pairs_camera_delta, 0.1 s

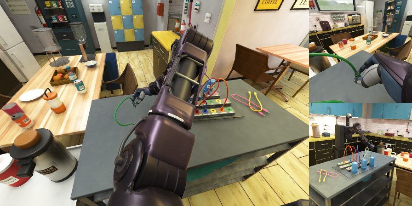R -106 0 656, -53 84 11, -67 -49 56, 3, tips 12 28 105, 13 50 105, 6 38 53, -9 36 47, -18 35 43. Base. Head -86 41. Camera 590, 0 -75 -66

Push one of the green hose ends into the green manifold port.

position x=-4 y=-16 z=-22 rotation rx=-5.1 ry=-6.3 rz=+1.1 grip=-3 thumb thumb_x=+2 thumb_y=+13 thumb_z=-4 index index_x=+2 index_y=-13 index_z=-5 middle middle_x=+0 middle_y=+0 middle_z=+0 ring ring_x=+0 ring_y=-1 ring_z=+0 little little_x=+1 little_y=-1 little_z=+0 | base forward=+0 left=+0 turn_left=+0.0
